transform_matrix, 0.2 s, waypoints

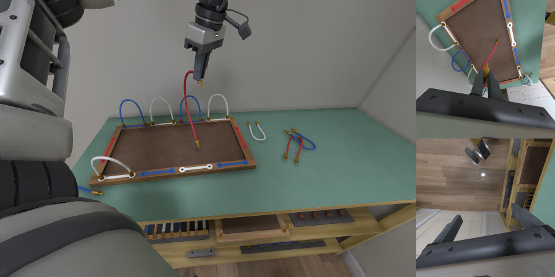R 300 -290 1054, 0 0 -100, 56 83 0, 110. L 463 332 1143, -3 25 -97, -99 -10 1, 11. Base. Head 35 41. Camera 108 48 1299, 61 44 -66, 58 -81 0
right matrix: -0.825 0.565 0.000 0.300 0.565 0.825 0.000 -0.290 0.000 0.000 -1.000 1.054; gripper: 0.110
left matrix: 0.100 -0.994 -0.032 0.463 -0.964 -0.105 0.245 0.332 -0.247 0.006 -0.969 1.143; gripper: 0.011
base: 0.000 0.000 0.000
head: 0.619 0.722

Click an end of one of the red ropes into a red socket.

right matrix: -0.826 0.563 0.001 0.301 0.563 0.826 0.004 -0.289 0.001 0.004 -1.000 1.054
left matrix: 0.099 -0.995 -0.032 0.462 -0.964 -0.104 0.245 0.332 -0.247 0.006 -0.969 1.142; gripper: 0.000
base: 0.000 0.000 0.052
head: 0.611 0.721
